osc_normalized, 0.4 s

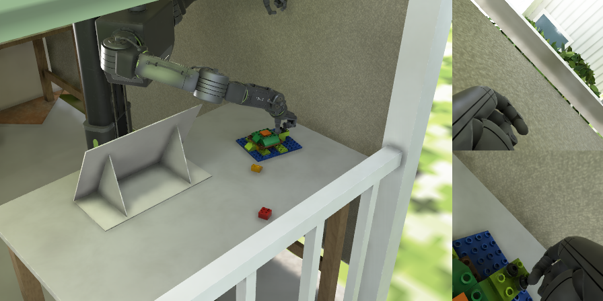R 549 94 54, 1 0 -100, 43 90 0, 11, tips 15 23 91, 14 56 91, 5 37 62, -9 34 55, -18 32 50. L 469 341 414, 48 -13 -87, -84 23 -50, 11, tips 14 -22 90, 14 -56 91, 5 -37 62, -8 -34 55, -18 -33 50. Base. Camera 819 -1597 1077, -23 81 -55, 96 28 0

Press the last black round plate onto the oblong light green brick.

[-0.015, -0.001, 0.003, 0.000, 0.000, 0.000, 0.73, 0.000, 0.000, 0.000, 0.000, 0.000, 0.000, 0.000, 0.000, 0.000, 0.000, 0.000, 0.000, 0.000, 0.000, 0.000, 0.000, 0.000, 0.000, 0.000, 0.000, 0.000, 0.72, 0.000, 0.000, 0.000, 0.000, 0.000, 0.000, 0.000, 0.000, 0.000, 0.000, 0.000, 0.000, 0.000, 0.000, 0.000, 0.000, 0.000, 0.000]
